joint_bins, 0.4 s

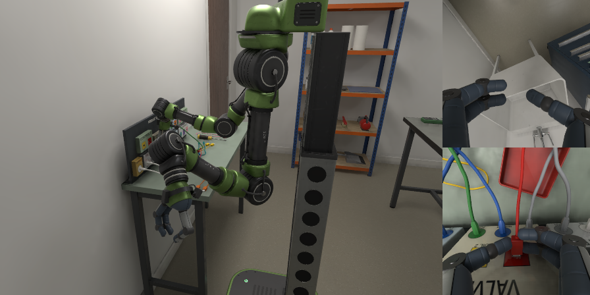R joints -1 27 81 -40 -96 -98, 659 -284 975, 14 1 -99, -5 100 0, 8, tips 0 -13 127, 12 11 129, -12 13 130. L joints 44 -5 135 -53 -115 -100, 253 521 1052, 9 28 -96, -85 52 7, 27, tips 0 22 129, 12 -21 131, -12 -21 130. Torso joints 703. Base. Camera -25 1064 1544, 24 -90 -37, -97 -26 0

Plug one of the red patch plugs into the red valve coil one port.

129 138 113 128 132 130 0 128 129 128 128 128 128 128 128 128 126 129 127 127 127 129 54 128 128 128 128 128 128 128 128 128 128 128 128 128
